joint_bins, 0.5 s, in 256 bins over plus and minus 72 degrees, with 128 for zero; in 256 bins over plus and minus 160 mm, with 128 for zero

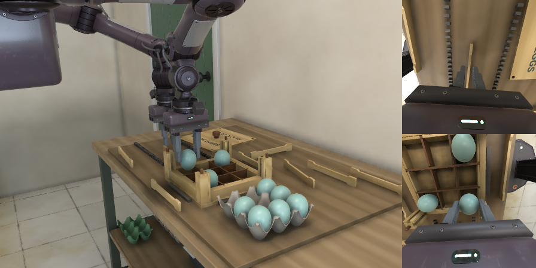R joints 89 13 -113 91 -67 -2 81, 433 -14 88, 0 0 -100, -100 4 0, 44. L joints 83 38 -109 88 -67 -5 47, 486 200 65, 0 0 -100, 100 -6 0, 16. Torso joints 845. Base. Camera -20 -838 416, 50 82 -28, 85 -52 -3

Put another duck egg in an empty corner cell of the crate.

124 127 126 124 132 125 126 137 128 128 128 128 128 128 128 37 128 128 128 128
